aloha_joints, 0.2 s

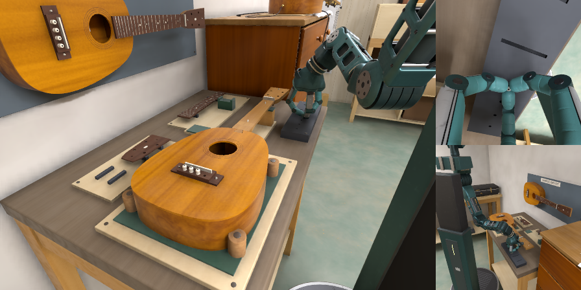R joints 112 22 84 33 -83 125, -34 -449 15, 0 0 -100, -58 81 0, 4, tips 0 -10 137, 9 5 137, -10 6 137. Torso joints 745. Base. Camera 457 192 343, -25 -83 -50, -95 30 -2
[1.948, 0.380, 1.472, 0.575, -1.445, 2.187, 0.03, 0.000, -0.010, 0.137, 0.009, 0.005, 0.137, -0.010, 0.006, 0.137, 0.745, 0.000, 0.000, 0.000]

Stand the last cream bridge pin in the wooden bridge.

[1.948, 0.381, 1.470, 0.575, -1.444, 2.187, 0.00, 0.000, -0.008, 0.134, 0.004, 0.002, 0.133, -0.006, 0.003, 0.133, 0.745, 0.000, 0.000, 0.000]
